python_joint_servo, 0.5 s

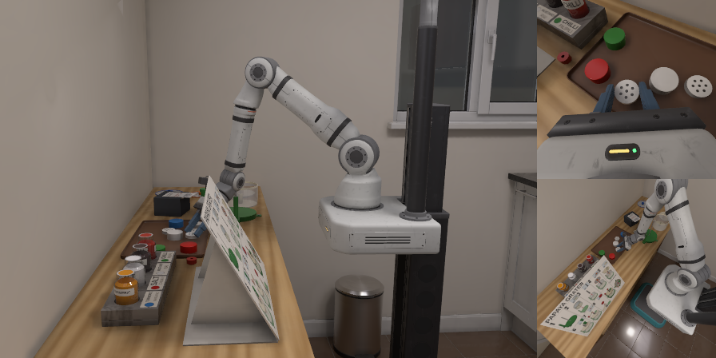R joints 20 47 122 -72 -43 -165, 584 -38 40, 55 49 -67, 66 -75 -1, 44. Torso joints 589. Base. Camera 389 1484 513, -3 -98 -19, -100 3 1
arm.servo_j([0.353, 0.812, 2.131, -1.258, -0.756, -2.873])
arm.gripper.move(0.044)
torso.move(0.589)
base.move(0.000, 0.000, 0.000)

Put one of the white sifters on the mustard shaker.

arm.servo_j([0.250, 0.590, 2.127, -1.511, -0.713, -2.541])
arm.gripper.move(0.034)
